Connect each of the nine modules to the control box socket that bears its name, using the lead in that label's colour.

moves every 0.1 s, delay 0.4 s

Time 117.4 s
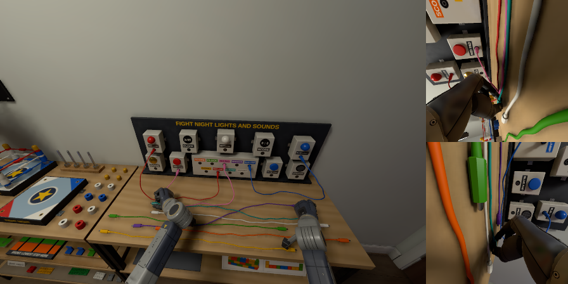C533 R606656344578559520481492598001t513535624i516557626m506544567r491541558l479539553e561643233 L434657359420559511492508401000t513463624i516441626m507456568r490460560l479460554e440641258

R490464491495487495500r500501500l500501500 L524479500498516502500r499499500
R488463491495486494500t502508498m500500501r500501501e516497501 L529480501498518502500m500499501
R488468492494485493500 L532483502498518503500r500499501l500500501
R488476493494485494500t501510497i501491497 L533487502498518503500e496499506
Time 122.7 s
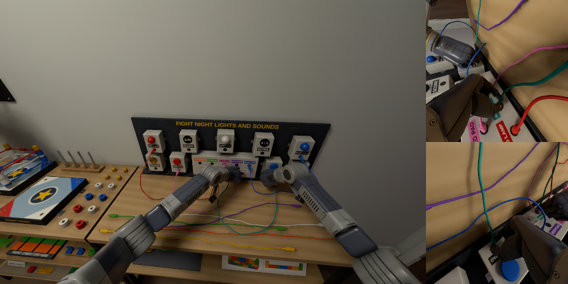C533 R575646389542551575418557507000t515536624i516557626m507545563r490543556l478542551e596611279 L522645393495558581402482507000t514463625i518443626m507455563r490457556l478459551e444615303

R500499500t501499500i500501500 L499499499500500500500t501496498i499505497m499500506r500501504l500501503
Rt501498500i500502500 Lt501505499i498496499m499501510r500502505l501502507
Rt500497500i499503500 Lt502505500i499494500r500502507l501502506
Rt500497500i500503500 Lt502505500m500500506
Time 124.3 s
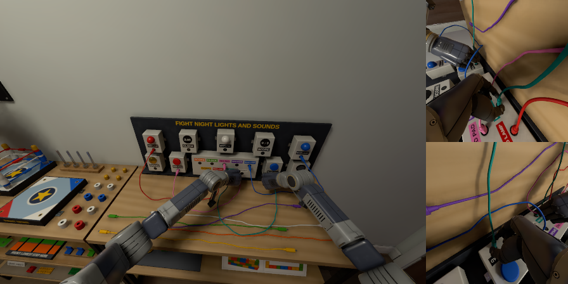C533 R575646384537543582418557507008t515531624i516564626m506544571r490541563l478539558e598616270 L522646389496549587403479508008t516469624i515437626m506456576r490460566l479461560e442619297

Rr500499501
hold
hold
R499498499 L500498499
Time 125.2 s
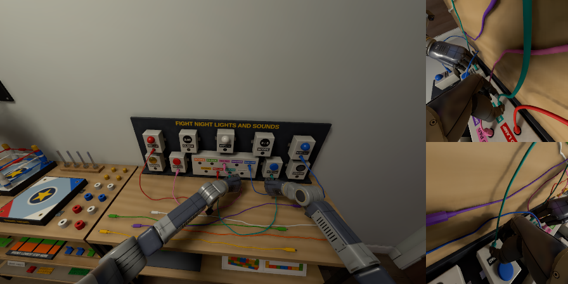C533 R575646381529530591418557507008t515531624i516564626m506544574r490540566l479539559e599621261 L522646386499533594404474508008t516469624i515438626m506456574r490460567l479461560e439625291

Rt500504500i500494500m500499500r500500501l500500501 L497499499501500501500t499496500i500505500m500501500r500500499l501500500
R499500499t500503500m500500501r500500501l500500501 Li500502501m500500501l500500501
Rt500502501i500497501m500500501 Lt500498501i500502501m500500501r500500501l500500501
Rt500503500i501494500 L499499499t500497500i500505500
Rt500504500i501494499 Lt500496500i501506500
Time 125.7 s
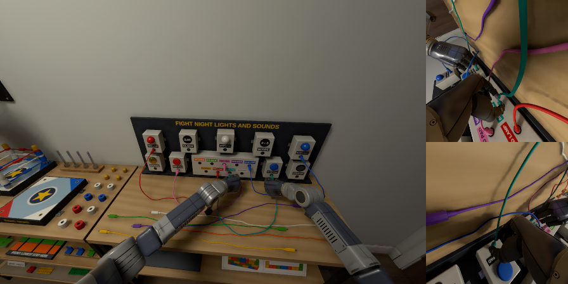C533 R575647382528527592419558508002t515534624i516558625m506544573r490540565l479539559e598622260 L521646386500533595404474509003t516467624i516443624m506456573r490460565l479461559e439625291

Rt500502500i501496499 Li500501500
Rt500507498i501493498m500500499r500500499l500500499 Lt500495499i501506498m500500499r500500499
Rt501509497i502490497m500500497r500500497l500500497 Lt501491497i502510496m500500497r500500497l501500497
Rl501500497 Li502510497
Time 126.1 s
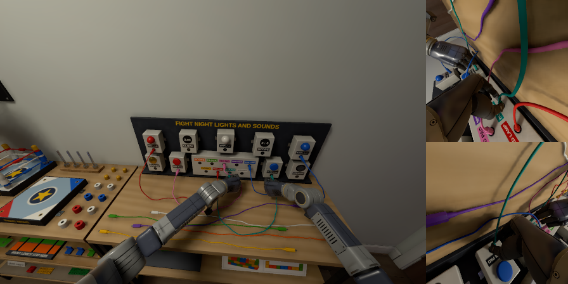C533 R575647381528527592419558508000t515536625i516555627m506544574r490540566l479539560e598622259 L521646386499532595404473508000t515464624i516445626m506457574r490460566l479461560e439625291

Rt500509497m500500497r500500497 Lm500500497r500500497
Rm500500497r500500497l501500498 Lm500500497r500500497l500500498
Rm500500497l500500498 Lm500500497r500500497l500500498
Rm500500497r500500497l500500498 Lm500500497r500500497l500500498
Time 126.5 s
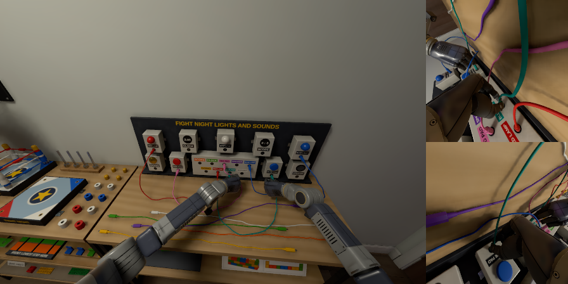C533 R575647381528527592419558508000t515537625i517554626m506544572r490540564l479539557e598622259 L521646386499532595404473508000t515463624i517446626m506456572r490460564l479461557e439625291

Rm500500497l500500498 Lm500500497l500499498
R499499500
Rm500501498r499501498l500501498 L499500500m500499498r499499499l500499498
R499499500
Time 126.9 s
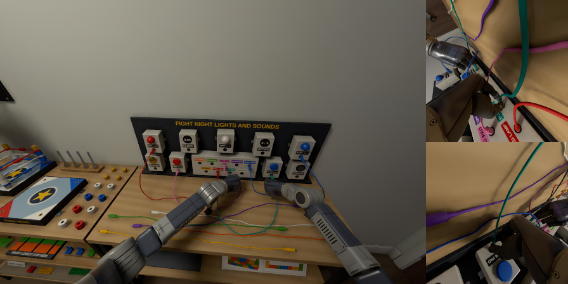C533 R575647381528527592419558508000t515537625i517554626m506544569r491540561l479539555e598622260 L521646386499532595404473508000t515464624i517446626m506456569r490460561l479461555e439625291

L499499500
Rm500500499r500502499l500501499 Lm500500499r500499499l500499499
hold
R500500501 L499500501
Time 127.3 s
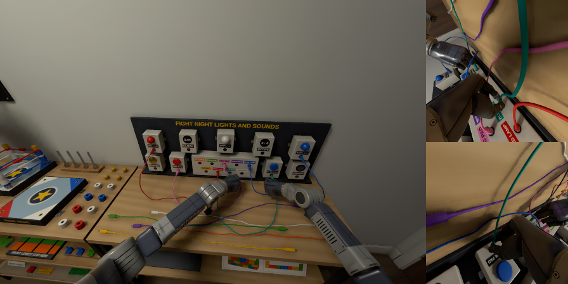C533 R575647382528527592419558508000t515537624i517554626m506545565r490541558l479540552e598622260 L521646386499532595404473508000t515464624i517447626m506455565r490459559l478459553e439625291

R501500503 L500501504
R502499505501500500500 L501501507501500500500
R502499508 L499500510
R502498513502500499500 L497499515501499500500
R502497517 L496499520502499500500
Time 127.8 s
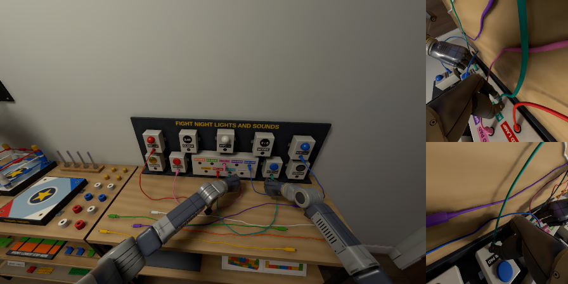C533 R575647382528527592418557507000t515537624i517554626m506545564r490543557l478541552e598622260 L521646387499532595404473508000t515464624i517447626m506456565r490458558l478458552e439625291

R503497518502501499500 L495499523
R503497518 L494499522
R502500512 L494501515
R502499505500500500500 L496501508500499500500
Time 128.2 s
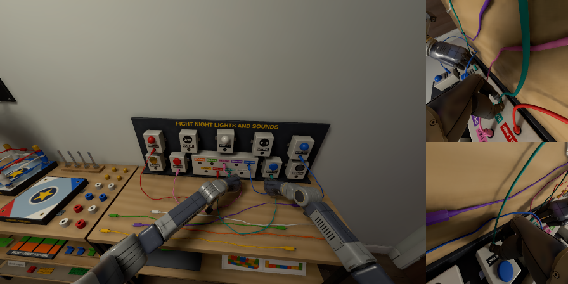C533 R575647385527526592419558508000t517537624i518554626m506545564r490543557l478541552e598621265 L522647390499532595404473508000t516465625i517448626m506456565r490458558l478458552e440624296

R502500503 L497500505499499500500
R501500503500500500500
hold
hold
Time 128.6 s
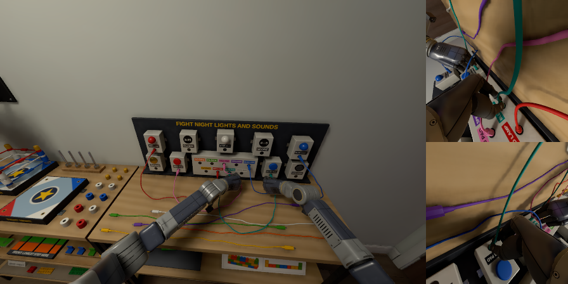C533 R575646386528526593419558508000t515537624i518554626m506545564r490543557l478541552e598621265 L522646390500531595404473508000t516464624i517447626m506456564r490458558l478458552e440624295

R500499501500500500500 L497499503500500500500
R499499498 L498499499r500499500
R499499498t500505499i500495498m500499502r500499502l500500501 Lt500495499i500504498m500500502r500500502l501500501
R499499498t500499499i499503499m500500506r500498504l500499503 L498499499t500501499i499496499m500500506r500501504l501503503
R499499498t500495500i498509499m500501507r500498507l501498506 Lt500505500i498491500m500502508r500503505l501503505
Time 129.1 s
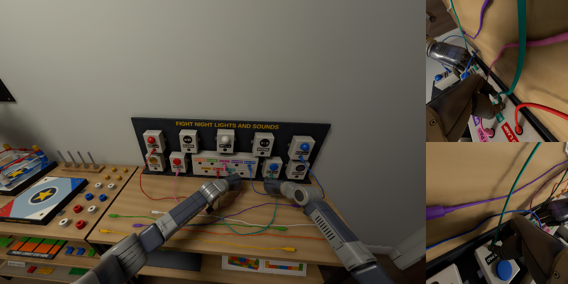C533 R575646384527526592419557508000t515537624i518554626m506545564r490543557l478541552e598621263 L522646389499532595404473508000t515464624i517447626m506456564r490458558l478458552e440624294

Rt500494500i498509499m500500506 L499499499i499491500m500502505r500501506l500501506
Rm500500502r500500504l500499504 Li499492500m500501504l500500504
Rt500498500m500500502r500500502l500500502 Li499497500m500499503r500500502
Rm500500501 Lr500500501l500500501
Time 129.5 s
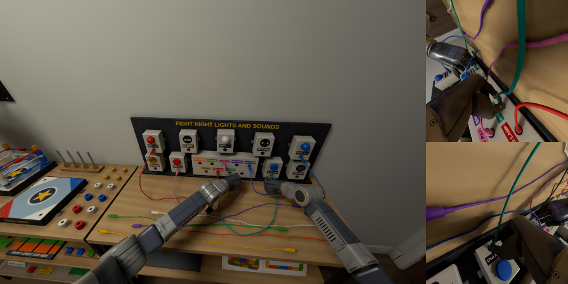C533 R575646383527527592418557508000t515535624i517555626m506544569r490541560l478540554e598621261 L522646387499532595404473509000t515465624i516444625m506456569r490459561l479460554e439624292

R498498498499501500500i500500501r500500501 L501498497i500501500
R492494492498504502500m500499501 L503493491500497499500
R487489485498509504500i500499500 L504488484500494498500
R489487481497514505500 L502487478500492497500m499499500
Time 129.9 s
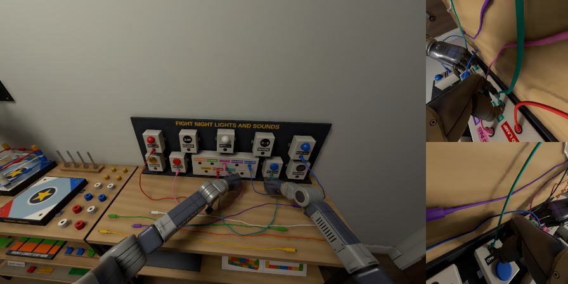C533 R575646382527527592418557508008t515531624i515563625m507545573r490540565l478539559e598621260 L522646387499532595404473508007t515469624i515436626m506457574r490460565l479461559e439624292

R493488481497516507500 L499488477500490497500
R497490483498517508500 L496492478500490497500
R500493486498517509500 L494494480501492498500
R501494488498517510500 L492495482501493498500m500501500
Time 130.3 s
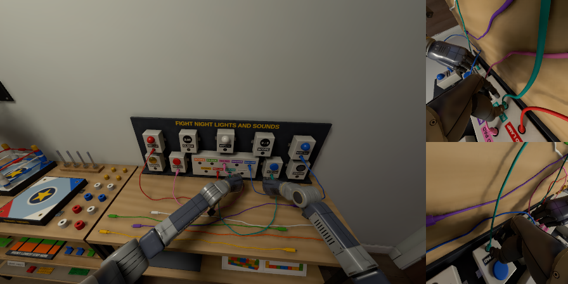C533 R572644379533530590417555512008t515530624i515563626m507544574r490540566l479539559e596623259 L523644384496532595403475504008t515469624i515437625m506457575r490460566l478461559e441627289

R501494489499517509500 L491495482500493498500
R502494489499517509500 L490496481500493498500
R502495489499517509500 L489496481501493498500
R503495490500517509500 L489497481501492498500
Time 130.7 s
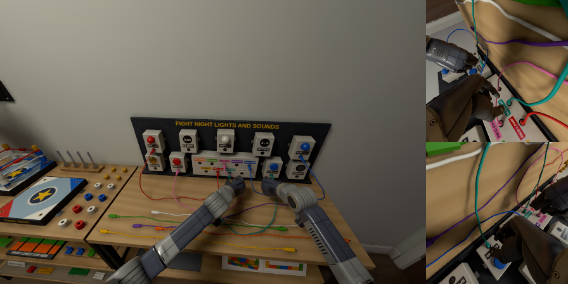C533 R572640371551539576417545533007t515530624i515562625m507544574r490540566l479539559e589630257 L521639374484532593403479490008t515469624i515437625m506456575r490460566l478461559e445634279

R504496491500517509500 L488497480500491497500
R505496491501517509500 L486497479500490497500
R506496490502517508500 L483498479500489497500
R507497491503517507500 L479498477500487496500
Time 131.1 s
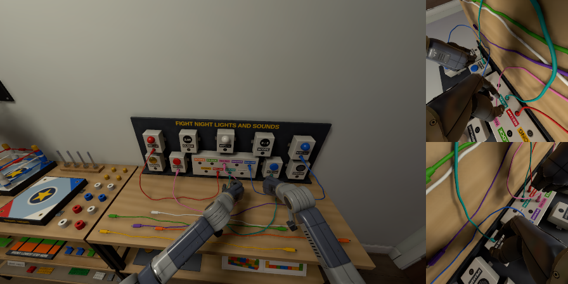C533 R573638366563548561422534553007t515530624i515562625m507544574r490540566l479539559e584633257 L516638366475533591404483480007t515469624i515437625m506457575r490460566l478461559e446638270

R508498493504516506500 L473498476500484495500
R508500494504513505500 L465499478501482495500
R509499494504511504500 L459500481501481495500
R508500495504509503500 L456500483500481495500
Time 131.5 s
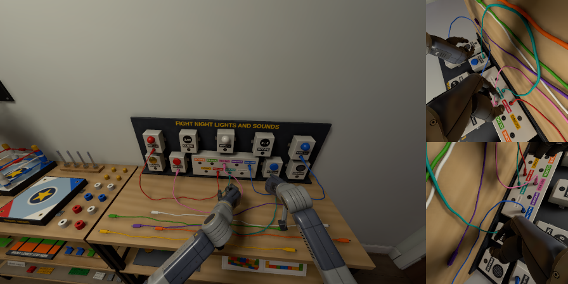C533 R577637362570556545435523573007t515530624i515562625m507544574r490540566l479539559e580634257 L509637357463535586407487465007t515469624i515437625m506457575r490460566l478461559e446641261

R508500496503508502500 L454499485500482495500
R508500496503508502500 L452499486500481495500
R508500496503508502500 L452500487500481494500
R508500496503508502500 L451500488501481494500
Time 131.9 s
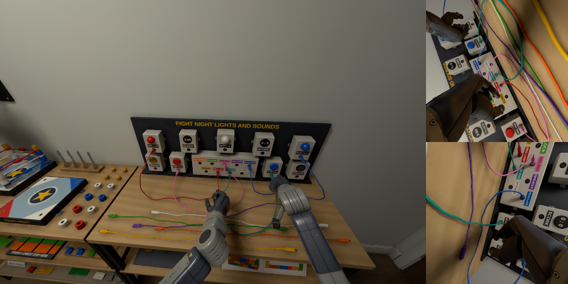C533 R580637359573559535448514584007t515530624i515562625m507544574r490540566l479539559e577636255 L495637348446538576417494444007t515469624i515437625m506457575r490460566l478461559e445643251

R509501497502507501500 L451500488501482495500
R509501497502507501500 L450500488500482495500
R508501497503508502500 L450500489500481495500
R508501497503508502500 L450500490500481495500
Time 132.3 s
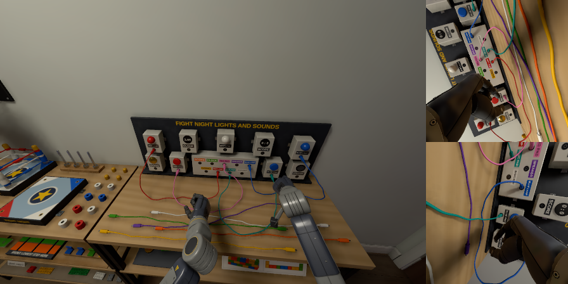C533 R585637358575560528459508591007t515530624i515562625m507544574r490540566l479539559e575637254 L471637341430544556438501421007t515469624i515437625m506457575r490460566l478461559e445643238

R508501497503508501500 L450500491500481494500
R507503498503510501500 L455501494500482494500
R506505499504513501500 L460503497500483495500
R506509500505516500500 L469508500500485496500
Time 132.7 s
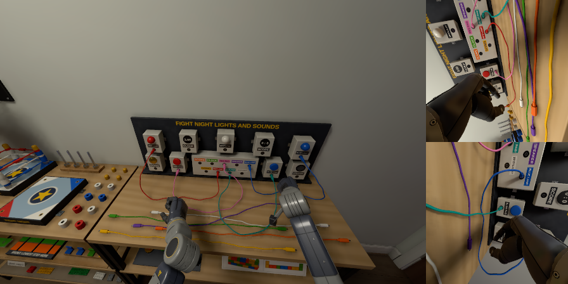C533 R589638356576561522470503595007t515530624i515562625m507544574r490540566l479539559e574637254 L449638336421550535463506407007t515469624i515437625m506457575r490460566l478461559e446642232

R504513501505518499500e499497510 L477514502500488497500
R503518501504517498500 L484519501500491498500
R501519501503514498500 L490521500501494498500
R500512499502508499500 L496514500
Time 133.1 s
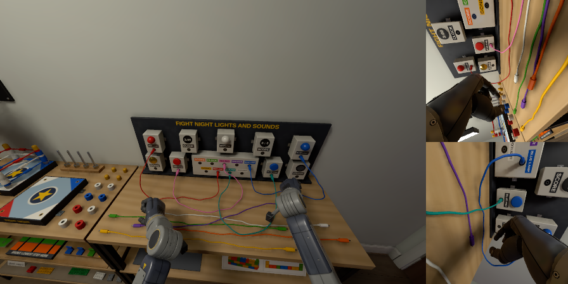C533 R592640356578562513484499599007t515530624i515562625m507544574r490540566l479539559e573638255 L432639333419556516486507401007t515469624i515437625m506457575r490460566l478461559e447643233

R500503499
hold
R500499499
hold
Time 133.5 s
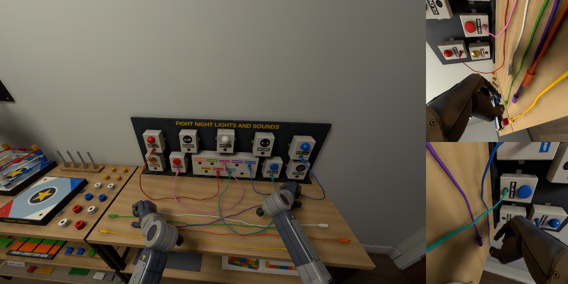C533 R593647355580560497508493599007t515530624i515562625m507544574r490540566l479539559e572636259 L424647333420559504501508400007t515469624i515437625m506457575r490460566l478461559e447643234

hold
hold
R501499499 L501500499
hold
hold
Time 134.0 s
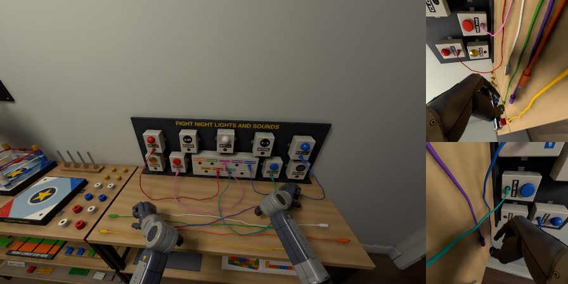C533 R593648355580560496511492599007t515530624i515562625m507544574r490540566l479539559e572636259 L424648334420559504501508400007t515469624i515437625m506457575r490460566l478461559e447643234

hold
R499510499500499500500 L499510499499499500500
R500519499500498500500 L499520500
R500519499 L500519500500499501500
R500513499 L500513499
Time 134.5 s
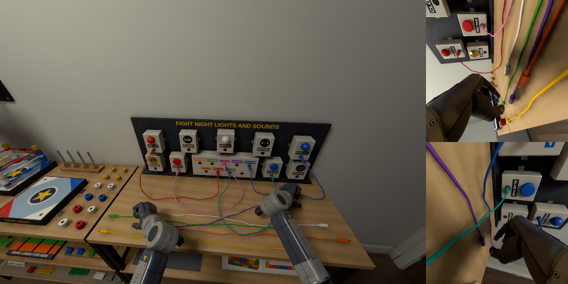C533 R594648355580560496511492599007t515530624i515562625m507544574r490540566l479539559e572636259 L424648334420559504501508400007t515469624i515437625m506457575r490460566l478461559e447643234

R499509499 L500508499
R500504499 L500505499
R500502499t502500500
hold
